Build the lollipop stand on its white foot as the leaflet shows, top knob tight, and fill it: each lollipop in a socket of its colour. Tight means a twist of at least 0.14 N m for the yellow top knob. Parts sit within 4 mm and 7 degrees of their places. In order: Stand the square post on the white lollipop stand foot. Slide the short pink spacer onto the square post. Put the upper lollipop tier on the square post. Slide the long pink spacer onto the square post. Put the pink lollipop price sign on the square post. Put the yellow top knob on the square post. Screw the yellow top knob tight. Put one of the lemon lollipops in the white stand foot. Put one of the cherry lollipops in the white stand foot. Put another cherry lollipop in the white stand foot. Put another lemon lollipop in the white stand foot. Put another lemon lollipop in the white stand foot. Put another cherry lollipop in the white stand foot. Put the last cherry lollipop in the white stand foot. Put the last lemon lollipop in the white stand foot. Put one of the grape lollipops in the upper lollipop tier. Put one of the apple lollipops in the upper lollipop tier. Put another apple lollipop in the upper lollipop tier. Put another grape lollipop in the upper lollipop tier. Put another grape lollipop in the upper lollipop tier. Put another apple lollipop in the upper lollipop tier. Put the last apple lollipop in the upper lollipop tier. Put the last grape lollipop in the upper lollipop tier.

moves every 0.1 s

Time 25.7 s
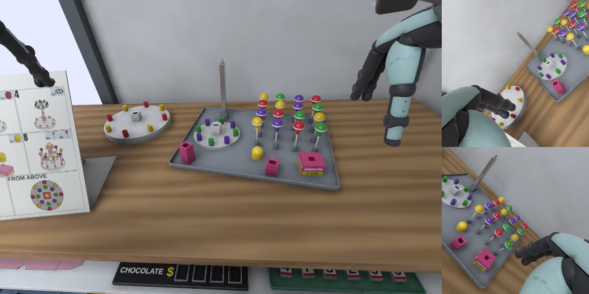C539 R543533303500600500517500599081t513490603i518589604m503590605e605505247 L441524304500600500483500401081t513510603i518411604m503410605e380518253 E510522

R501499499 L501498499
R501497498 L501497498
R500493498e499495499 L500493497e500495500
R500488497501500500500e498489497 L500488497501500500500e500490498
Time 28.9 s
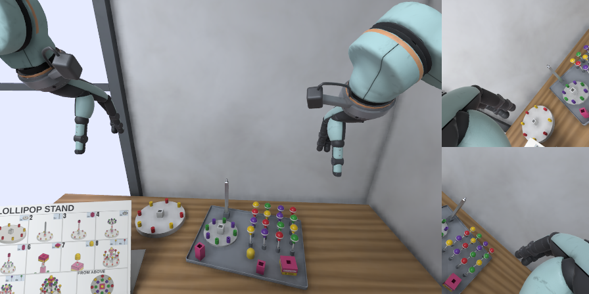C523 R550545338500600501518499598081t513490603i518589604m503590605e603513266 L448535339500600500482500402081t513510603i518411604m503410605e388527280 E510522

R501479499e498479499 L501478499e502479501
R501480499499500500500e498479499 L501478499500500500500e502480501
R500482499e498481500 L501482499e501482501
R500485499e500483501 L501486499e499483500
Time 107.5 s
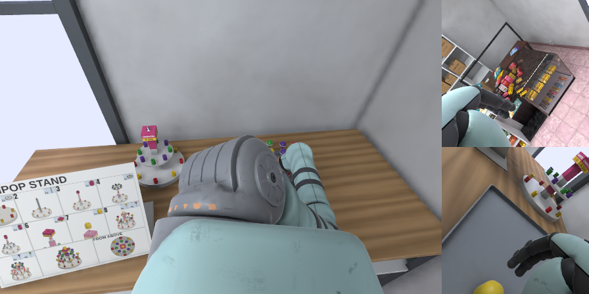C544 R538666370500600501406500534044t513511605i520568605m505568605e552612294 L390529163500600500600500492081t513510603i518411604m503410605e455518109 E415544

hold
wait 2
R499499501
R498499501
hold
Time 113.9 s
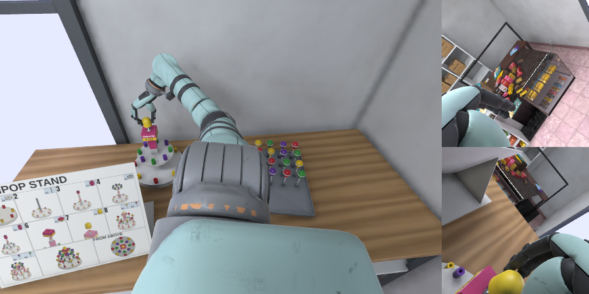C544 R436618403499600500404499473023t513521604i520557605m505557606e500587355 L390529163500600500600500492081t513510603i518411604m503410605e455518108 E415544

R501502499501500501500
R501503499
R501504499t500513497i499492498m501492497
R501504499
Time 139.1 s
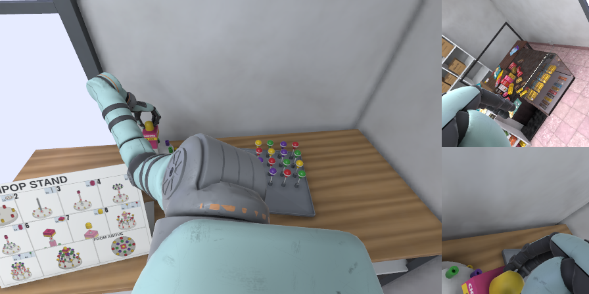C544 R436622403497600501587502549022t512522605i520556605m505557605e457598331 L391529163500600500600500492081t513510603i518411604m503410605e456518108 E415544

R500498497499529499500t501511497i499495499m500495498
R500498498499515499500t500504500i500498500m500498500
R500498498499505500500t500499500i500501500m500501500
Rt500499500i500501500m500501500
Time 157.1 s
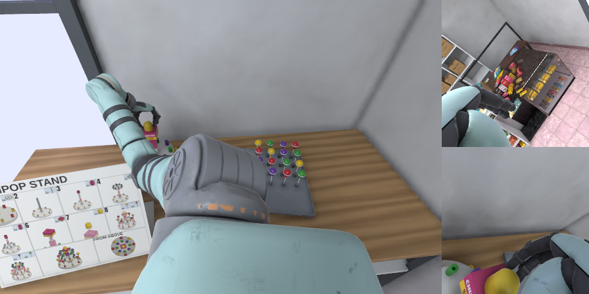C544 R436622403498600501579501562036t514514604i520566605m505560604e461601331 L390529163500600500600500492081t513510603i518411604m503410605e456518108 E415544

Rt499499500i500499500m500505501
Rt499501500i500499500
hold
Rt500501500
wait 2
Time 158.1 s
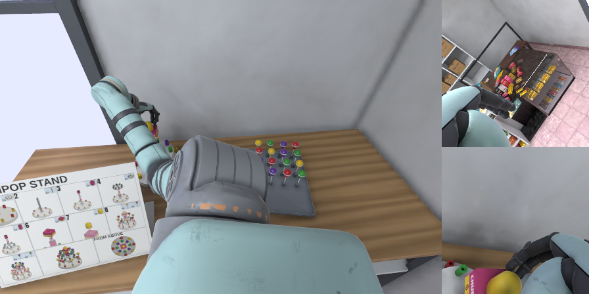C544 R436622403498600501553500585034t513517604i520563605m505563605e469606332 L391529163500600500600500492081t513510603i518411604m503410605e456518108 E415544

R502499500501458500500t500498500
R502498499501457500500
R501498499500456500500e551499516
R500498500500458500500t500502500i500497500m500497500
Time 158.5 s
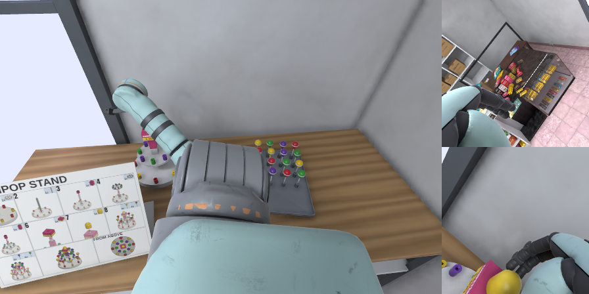C544 R436622403499600501490499600036t513515604i520564605m505563605e490610338 L390529163500600500600500492081t513510603i518411604m503410605e455518108 E415544

R501498500500466500500t500505500i500495500m500495500
R501498500500476501500i500495500
R501498499500487501500t500504500i500495500m500495500
R501498499500496501500t500503500i500495500m500495500
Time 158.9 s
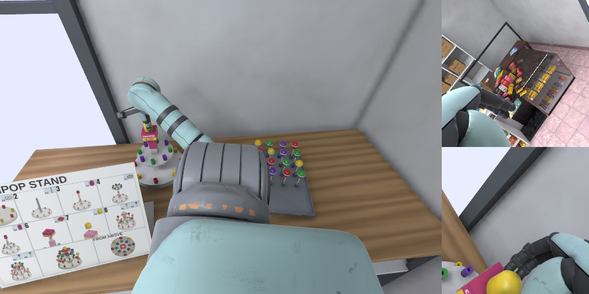C544 R436622403498600501461498592027t513519604i520559606m505558605e501607341 L390529163500600500600500492081t513510603i518411604m503410605e455518108 E415544

Rt500499500i500499500m500498500
Rt500507499i499496499m500498499
Rt501516496i499493498m500495497
Rt502523493i499490497m500491496
Rt502521494
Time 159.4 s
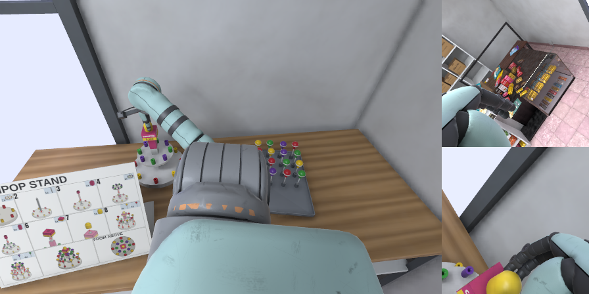C544 R436622403498600501461498592023t513521604i520557605m505556605e501607341 L390529163500600500600500492081t513510603i518411604m503410605e455518108 E415544

Rt502521494i498488497m500490497
hold
R501498499500506500500
R501498499500513500500
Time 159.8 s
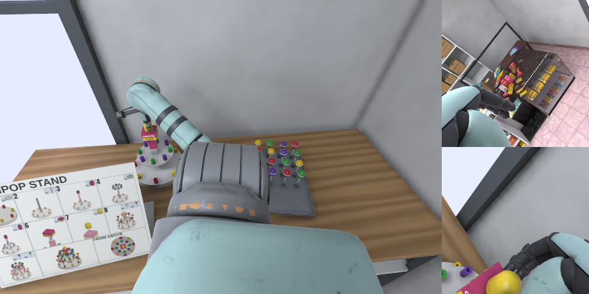C544 R436622403498600501467498594023t513521604i520557606m506556605e500607341 L390529163500600500600500492081t513510603i518411604m503410605e455518108 E415544

R500498499500520500500
R500498499499526500500
R501498499499528500500
R501498499500529500500t507521494i498490497m499489496
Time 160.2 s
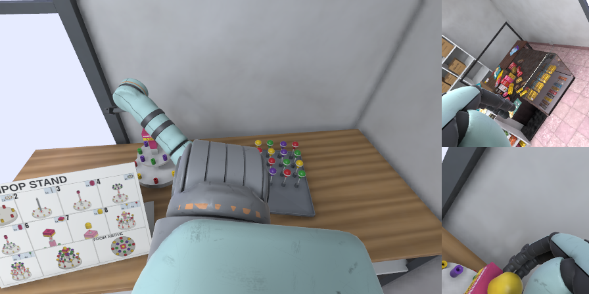C544 R436622403497600501504500600022t506522604i520555605m506557605e490609337 L390529163500600500600500492081t513510603i518411604m503410605e455518108 E415544

R501498499500529500500e468499492
R502498499499528500500t513521494m499488495
R502498499500520500500
R501498499501489500500t516520494
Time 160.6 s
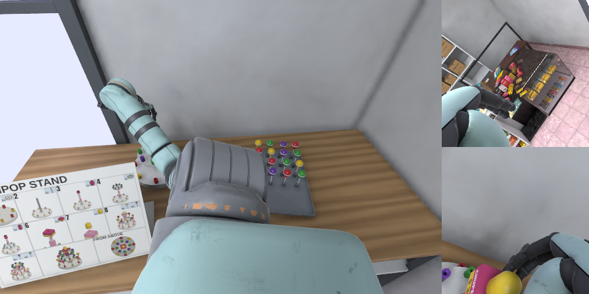C544 R436622403497600501532500595020t505523603i521555605m505555605e479609334 L391529163500600500600500492081t513510603i518411604m503410605e456518108 E415544

hold
R502498499500495500500t515521493i498489496m499491496
hold
hold
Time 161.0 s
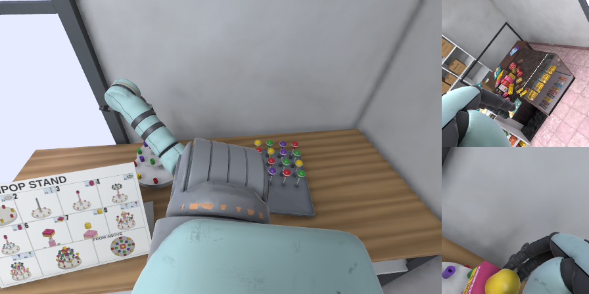C544 R435622403497600501520500598020t509523604i522557605m505555604e483610335 L390529163500600500600500492081t513510603i518411604m503410605e455518108 E415544

Rt507510498i498494499m500496499
Rt499500500i499500500m501500500
Rt500499500i499501500m501501500
Rt500498500i500501500m500502500
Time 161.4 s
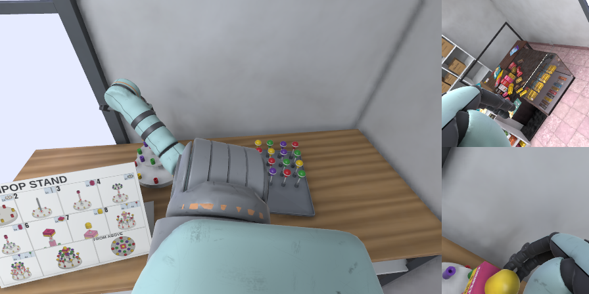C544 R436622403497600501521500598024t507521604i521558606m505556605e483610335 L390529163500600500600500492081t513510603i518411604m503410605e455518108 E415544

Rt501498500i500502500m500502500
Rt501497500i500503500m500503500
Rt503493500i499507500m500507500
Rt503494500i499505499
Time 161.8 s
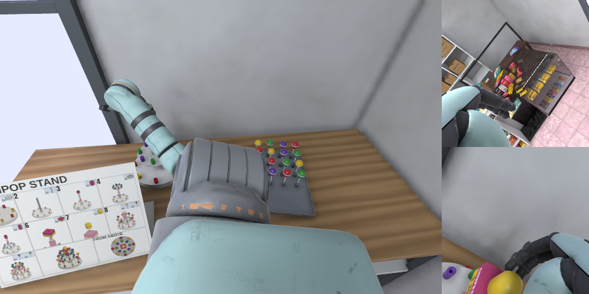C544 R436622403497600501521500598034t509516604i521563606m505561605e483610335 L390529163500600500600500492081t513510603i518411604m503410605e455518108 E415544

Rt503496500
Rt502499500
hold
Ri500500501
Rt501500501
hold
Rt501500500
R501493499
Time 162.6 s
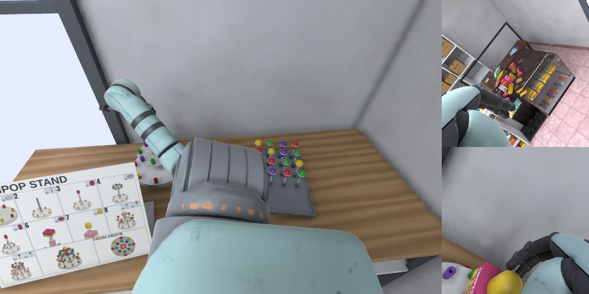C544 R436622403497600501521500598038t512514605i520565606m505564605e483610335 L390529163500600500600500492081t513510603i518411604m503410605e455518108 E415544

R501485500
R507480501500499500500
R517480502501498499500
R530483504501497498500e517501505
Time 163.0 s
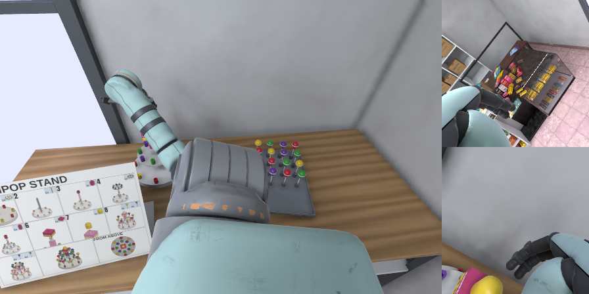C544 R439615404498600501519499598038t513514604i520565606m505564605e483609336 L390529163500600500600500492081t513510603i518411604m503410605e456518108 E415544

R542487506501495498500e529503505
R549490507501494498500e535504504
R551491508501494497500e538502503
R551492508501493497500
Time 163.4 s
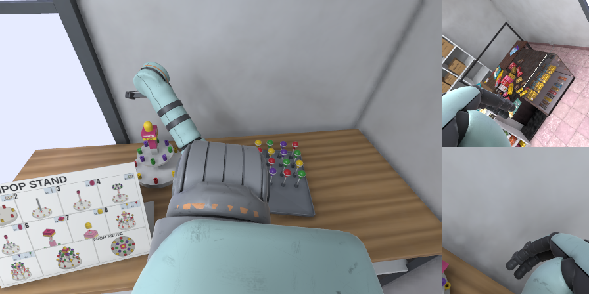C544 R459611407501600503511497599038t513514604i520565606m505564605e497610338 L390529163500600500600500492081t513510603i518411604m503410605e455518108 E415544

R551492507501493497500
R550492507502494497500
R550492508502494497500e541495499
R551492508502493497500e542493498
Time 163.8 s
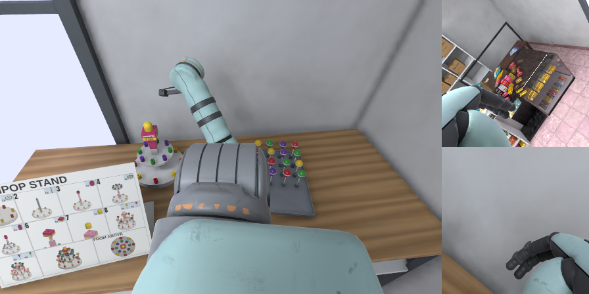C544 R481608411504600506500494600038t513514604i520565606m505564605e515609338 L390529163500600500600500492081t513510603i518411604m503410605e455518108 E415544

R551492507502493497500e539493495
R549493507502494498500
R545495506501495498500
R535499505501496498500
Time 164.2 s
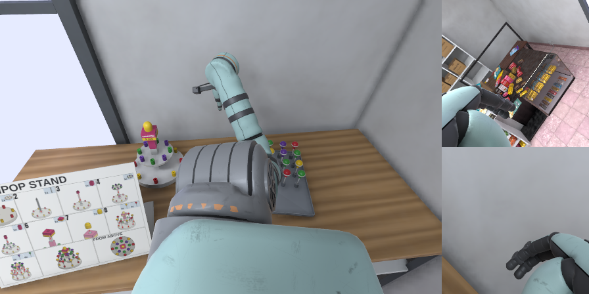C544 R502606415507599509490492599038t513514604i520565606m505564605e530606335 L390529163500600500600500492081t513510603i518411604m503410605e455518108 E415544

R522503503
R511504501501499499500
R504502500
hold
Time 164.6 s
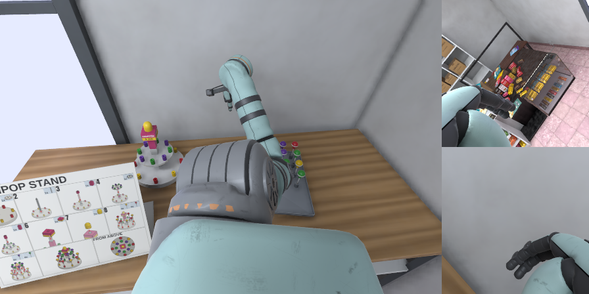C544 R509607416508599510488491599038t513514604i520565606m505564605e534606333 L390529163500600500600500492081t513510603i518411604m503410605e455518108 E415544

hold
hold
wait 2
R499498499
hold
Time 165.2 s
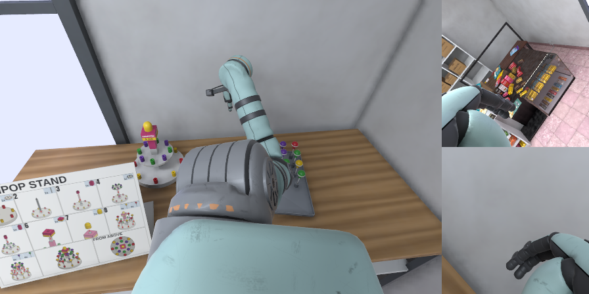C544 R508607416508599510488491599038t513514604i520565606m505564605e534606333 L390529163500600500600500492081t513510603i518411604m503410605e455518108 E415544

R499499499
hold
hold
hold
R500502500e501502501 L500503499e499504500
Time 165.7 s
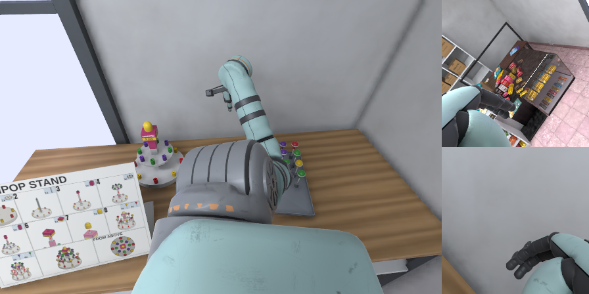C544 R508608416508599510488491599038t513514604i520565606m505564605e534606333 L390529163500600500600500492081t513510603i518411604m503410605e455518108 E415544

R500508500e502507501 L500509499e498511500
R500514499e503514501 L499515499e498518500
R500519499e503519500 L499520499e498522500
R499523499e503521499 L499525499e498525499
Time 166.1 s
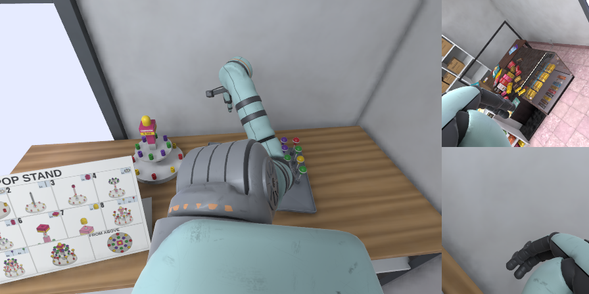C544 R509608416508599510488491599038t513514604i520565606m505564605e536604332 L391530163500600500600500492081t513510603i518411604m503410605e455517108 E415544

R499523499e502520499 L499524499e498524499
R500519500e502519500 L500520499e498522500
R500519500e502518500 L500520500e498522500
R500518499e502518500 L500518500e497521500
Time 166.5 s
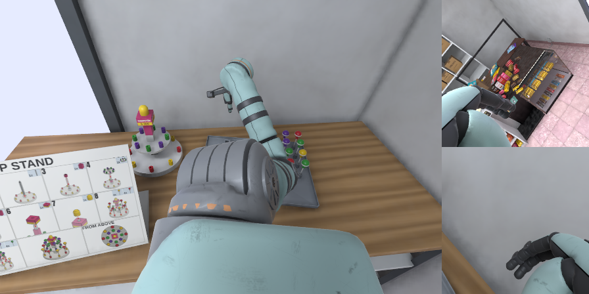C544 R511609416508599510488491599038t513514604i520565606m505564605e539603332 L393531163500600500600500492081t513510603i518411604m503410605e457518107 E415544

R500517499e502517500 L500517499e497521500
R500517500e502517500 L500518499e497521500
R501519500e502517500 L500520499e498521499
R501518499e503516500 L500519499e498521500
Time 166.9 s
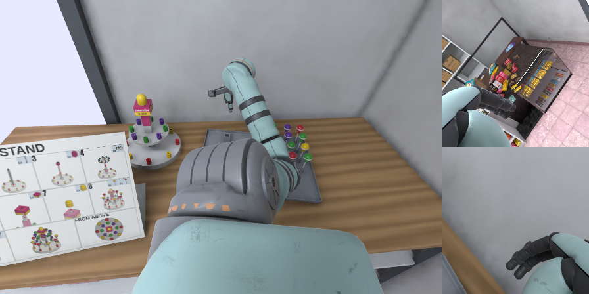C544 R514609415508599510488491599038t513514604i520565606m505564605e543602331 L395530163500600500600500492081t513510603i518411604m503410605e458519107 E415544

R500518499e504516500 L500519499500500499500e497522500
R500520499e504516499 L501520499e496523499
R500519499e505514499 L501518499500500500500e497522499
R501513499e506510501 L501513499e497520500
